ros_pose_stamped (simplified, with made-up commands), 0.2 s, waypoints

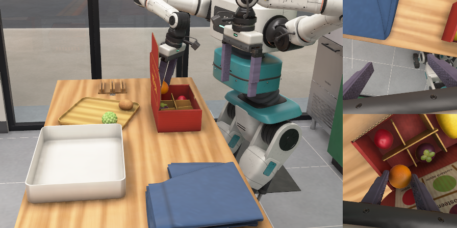R 377 -72 106, 16 -17 -97, 84 55 5, 52. L 339 365 249, 0 0 -100, 0 -100 0, 128. Base. Camera 1058 1345 691, -41 -81 -41, -90 44 3
right_pose: {position: {x: 0.3766, y: -0.0716, z: 0.1060}, orientation: {x: 0.475, y: 0.872, z: -0.034, w: 0.113}}
right_gripper: {position: 0.0522}
left_pose: {position: {x: 0.3390, y: 0.3648, z: 0.2488}, orientation: {x: -1.000, y: -0.001, z: 0.000, w: 0.000}}
left_gripper: {position: 0.1280}
base: {forward: 0.0000, left: 0.0000, turn_left: 0.000}

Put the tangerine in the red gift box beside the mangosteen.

right_pose: {position: {x: 0.3766, y: -0.0716, z: 0.0880}, orientation: {x: 0.479, y: 0.870, z: -0.035, w: 0.113}}
right_gripper: {position: 0.0479}
left_pose: {position: {x: 0.3390, y: 0.3647, z: 0.2487}, orientation: {x: -1.000, y: -0.001, z: 0.000, w: 0.000}}
